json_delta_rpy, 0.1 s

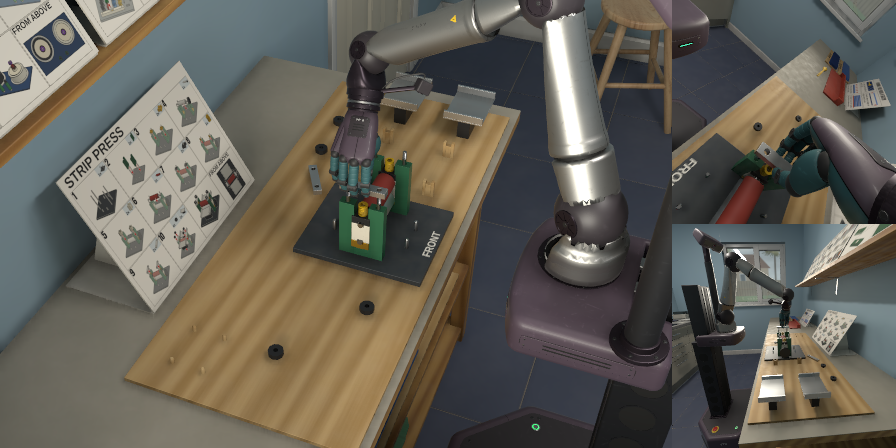R 457 -21 190, -2 -3 -100, -12 99 -2, 13, tips 15 32 124, 21 61 125, 3 60 125, -13 57 121, -27 58 109. Base. Camera 15 1202 1237, 28 -70 -66, -93 -38 0

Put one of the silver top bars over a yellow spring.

{"arm": {"position": {"x": 0.1, "y": -0.3, "z": -2.4}, "grip": 0.01}}
